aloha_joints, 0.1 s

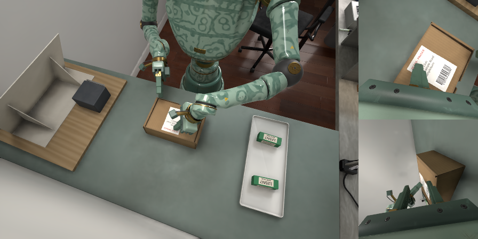R joints -4 19 -31 130 -2 -47 128, 439 -89 127, 90 35 -26, -25 -9 -96, 44. L joints 75 25 -82 81 98 -67 2, 555 32 96, 18 -47 -87, -94 -35 -1, 0. Torso joints 373. Base. Camera 832 174 820, -39 -18 -90, -35 94 -4
[1.306, 0.438, -1.429, 1.415, 1.714, -1.173, 0.028, 0.00, -0.063, 0.338, -0.536, 2.267, -0.027, -0.826, 2.237, 0.40, 0.373, 0.000, 0.000, 0.000]

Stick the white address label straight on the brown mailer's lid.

[1.328, 0.436, -1.432, 1.429, 1.727, -1.195, 0.056, 0.00, -0.051, 0.492, -0.446, 2.313, 0.105, -0.810, 2.272, 0.40, 0.372, 0.000, 0.000, 0.000]
